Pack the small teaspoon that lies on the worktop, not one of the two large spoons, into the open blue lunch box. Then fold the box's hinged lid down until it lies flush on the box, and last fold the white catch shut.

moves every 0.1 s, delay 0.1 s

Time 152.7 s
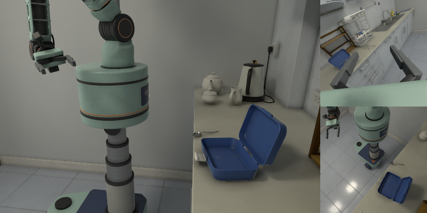C518 R428528429558514420419517444080e407427482

hold
R501500500
R507503501502497499500
R517509503504494498500
R529516506508489497500e500507491
R542523510511484496500e499509488
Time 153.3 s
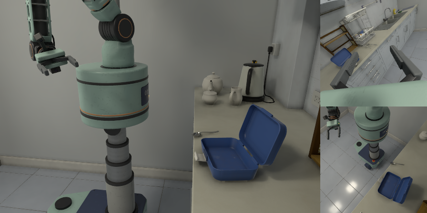C518 R431530429562515423421519441080e408427481

R554528516515479495500e500512485
R564534524518474496500e502515481
R572538532520470497500e504518477
R575540542521466499500e506521474
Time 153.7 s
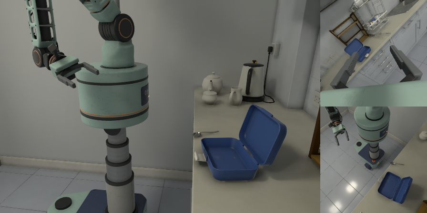C518 R449540435579523443439534429080e407431476

R575541551522463501500e507523472
R572542559521460504500e510526469
R567543564519458507500e512528468
R559543566515457510500e515530467
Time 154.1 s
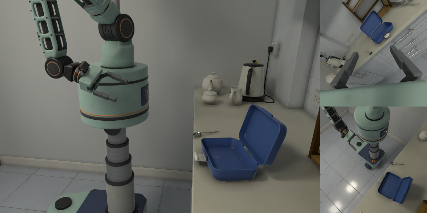C518 R474554452594533487471553420080e409439467

R551543564510458513500e518532467
R544544558504459514500e520532467
R539544550498462514500e522534468
R538543538492465513500e525534469
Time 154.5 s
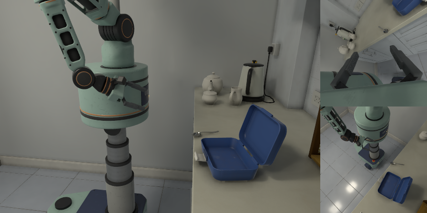C518 R492568473583544535502560420080e414449456

R539540526487469511500e526533472
R544536515482474507500e527533474
R550531506479479503500e526533477
R556524499478484499500e526531479
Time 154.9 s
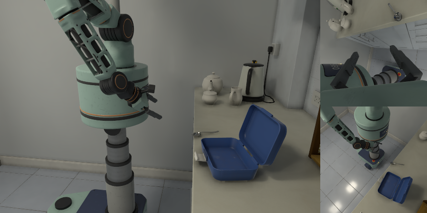C518 R505582481561559553524549416080e422461446

R561516494478489496500e525529482
R565508492479493492500e525529485
R565500491481496490500e523526488
R563494492483498488500e520525490
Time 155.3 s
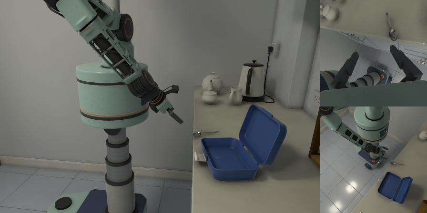C518 R525587480558568545538526411080e431471440

R557489494486500488500e517522492
R550487496489501488500
R541487497492501490500
R531488497494501492500
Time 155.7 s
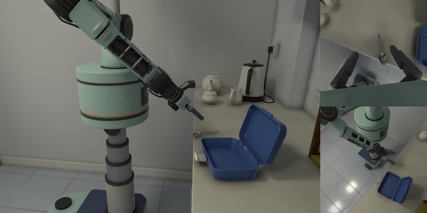C518 R544584478566566535541507409080e438479437

R520491498496501494500
R511495499
hold
hold
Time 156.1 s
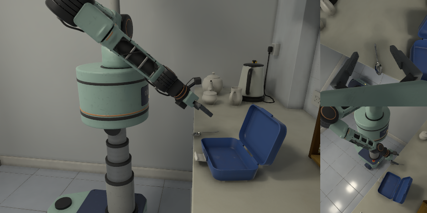C518 R551581477571563531540500408080e440482436

hold
hold
R501509501500500500460
R504519503500500500460
R506528504500500500460
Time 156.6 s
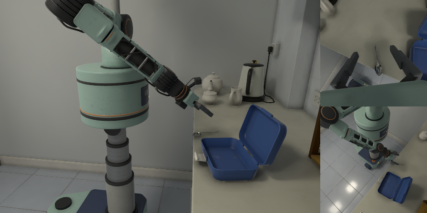C518 R551582477571563531540500408080e440483436

R507530504
R507531503500500500460
R507531503500500500478
R507531503
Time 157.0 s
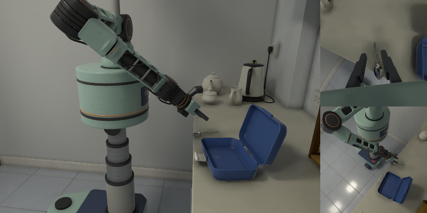C518 R554591479571563531540500408030e443493434

R508530504
R507528503
R506525503
R504521502
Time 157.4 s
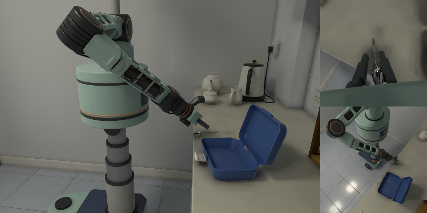C518 R556602480571563531540500408024e446503433

R503516502
R502510501
R501505501
hold
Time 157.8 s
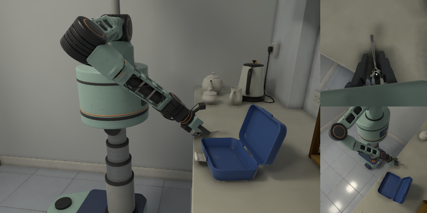C518 R557608480571563531540500408024e448509434

R500500500500500500476
hold
hold
hold
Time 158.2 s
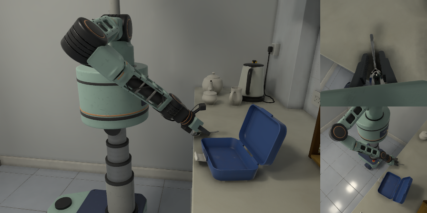C518 R558608480571563531540500408020e448509434

hold
hold
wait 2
R500495498500505500500
R501490496500510500500
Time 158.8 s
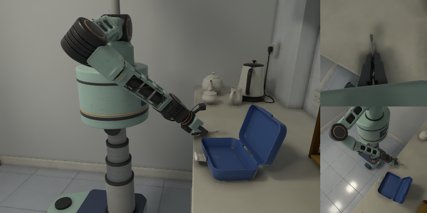C518 R558608480571563531540500408005e448509434

R502483491500516500500
R503479486500520500500
R503478480500523500500
R503479476500524500500e490497501
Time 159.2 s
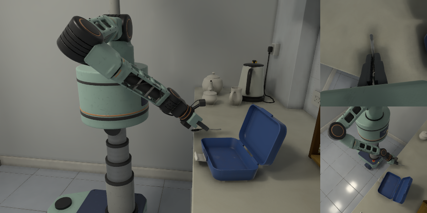C518 R558603477575563518523500403005e445508434

R504481473499525500500
R504484471499525500500
R504486470499525500500
R503488469500525500500
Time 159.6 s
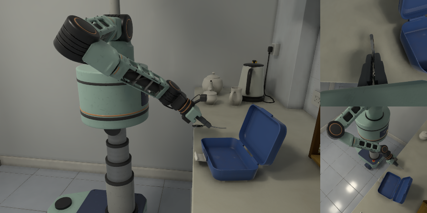C518 R560597468577563496495500400005e442508434

R503489468500525500500
R503491467500526500500
R503492467500526500500
R502494468500525500500
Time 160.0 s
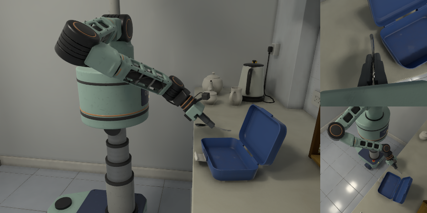C518 R561593457573563474467500406005e442511434

R501494467499525500500
R501495467499525500500
R501496467499525500500
R501497468500526500500
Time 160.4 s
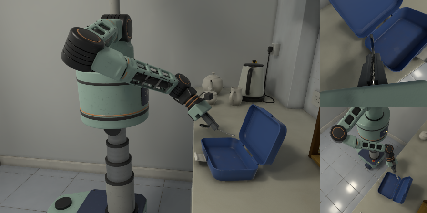C518 R561592446563563455441500419005e446516434

R500497468500526500500
R500497468500525500500
R499498469499525500500
R499498469499525500500
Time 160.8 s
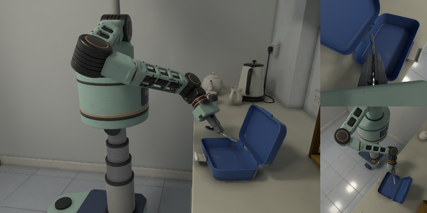C518 R562591436547563439421500439005e452520435

R499499470499526500500e523517504
R499499470500525500500e526515505
R498499470500525500500e529501502
R498499471500525500500e531494501
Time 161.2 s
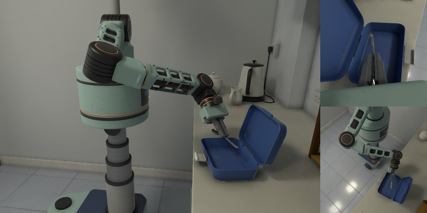C518 R561591425528563428406500465005e459525436

R499498474500523500500e531494502
R499499478500520500500e528493502
R499499484500515500500e522490501
R499499490500510500500e516489500
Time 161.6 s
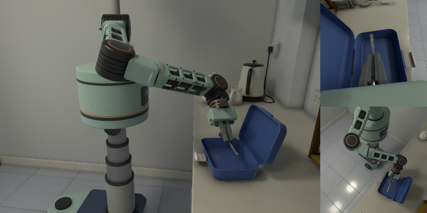C518 R561591417508563423401500489005e469524437

hold
hold
R500499499
hold
R500499500
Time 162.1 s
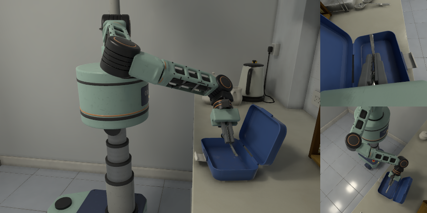C518 R561591415503563423400500496005e473521437

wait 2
R499510500
R499520499
R499530499499500500500
R500532498
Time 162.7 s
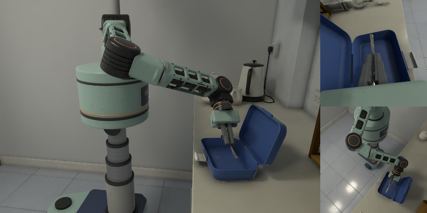C518 R561593415503564423400500496005e474522437

R500529499
R500524499
R499518500
R499514500500500500512e505502502
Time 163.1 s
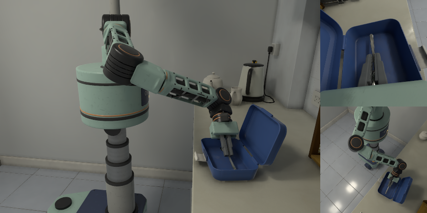C518 R561603414503563422400500496005e475527439

R500509500e505499501
hold
hold
hold
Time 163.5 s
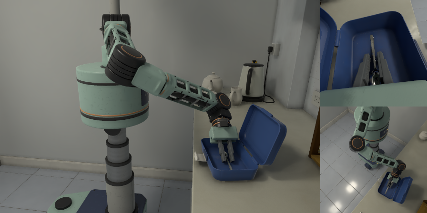C518 R561607414503563422400500496018e477528439

hold
hold
hold
R501488508500498500500
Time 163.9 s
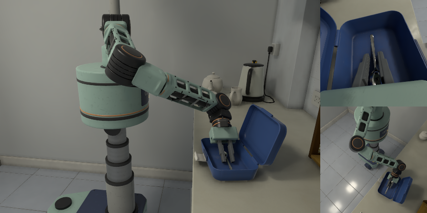C518 R561607414503563422400500496018e477528439

R502475517500497500506
R505463531500495500500
R507458543499494500520
R509458553499493500500
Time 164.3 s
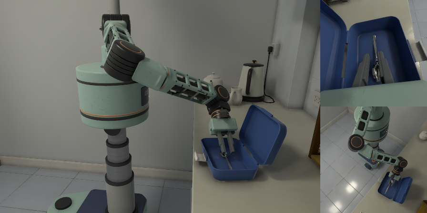C518 R562599420506563422400500492018e476525438

R510459558499493500530
R513461560499494500500e527479503
R516463558499495500505e536474506
R526465551499495500500e547466511
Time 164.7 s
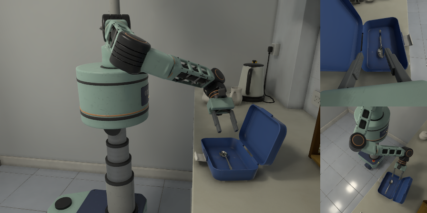C518 R565586439513562422401501484054e481518438

R536467540e551464515
R547472528500497501500
R552477519500498501500
R546483511500498500500
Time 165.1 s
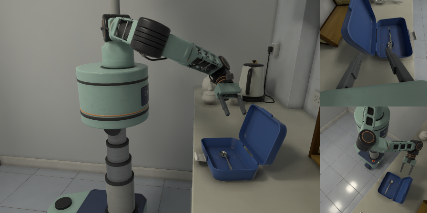C518 R577575452516561423402500480055e497507442

R535487506
R520492503
hold
hold
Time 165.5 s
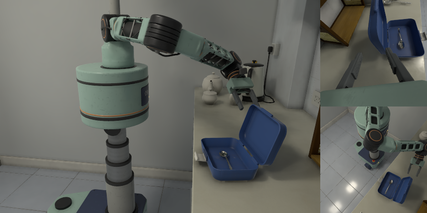C518 R588571454517561423402500479055e506505447

hold
hold
R499503488
R498507477
R497510468
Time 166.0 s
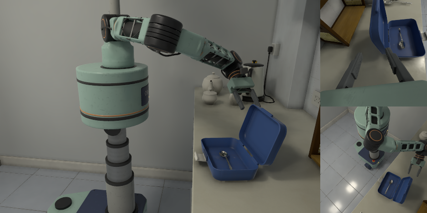C518 R589571454517561423402500479055e507505447

R494510467
R488507476
R480505486e478501489
R471504495500499500500e475500488
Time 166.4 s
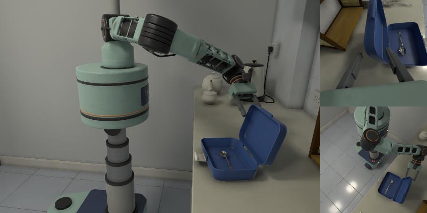C518 R587575444517561423402500479055e502505445

R464506500500498500500e471500487
R462509503500493500500e466498486
R463511505499488500500e463496486
R469511508499482500500e462492487
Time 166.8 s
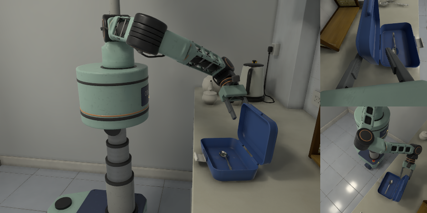C518 R577577443519561423403500476056e493505440

R473512509498479500500e461492488
R477512510498477500500
R477514511499477499500
R477516511499476499500
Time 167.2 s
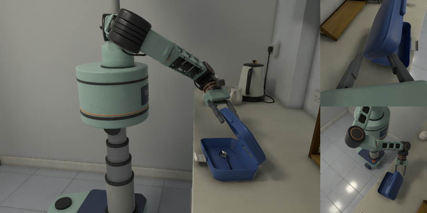C518 R567580445536559428411500455055e480502436

R477519511499477499500
R479521510499479499500
R482523510499483499500
R486522508500489499500
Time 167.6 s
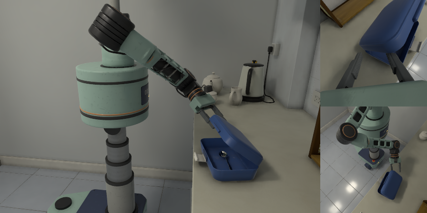C518 R560586449554558439425500434056e468500434

R490520507500494500500
R494515508
R497510509
R498506511
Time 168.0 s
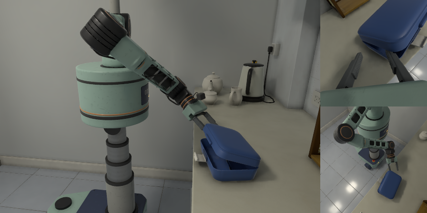C518 R556593451560557445432500426056e463503433

R498504512
R498503514
R497502513
R498502509
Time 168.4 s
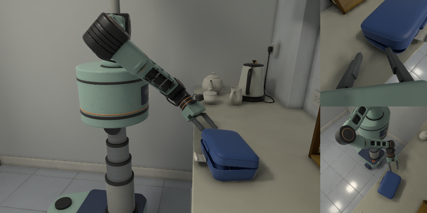C518 R556595455560558445432500426055e465506434

hold
hold
hold
hold
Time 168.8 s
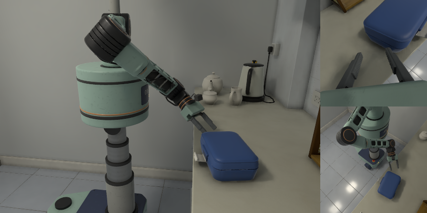C518 R555596457560558445432500426055e465508434

R489502496500499500490
R477506491500497500471
R462510484500495500500
R453513478501494501460
R452515469501493501475
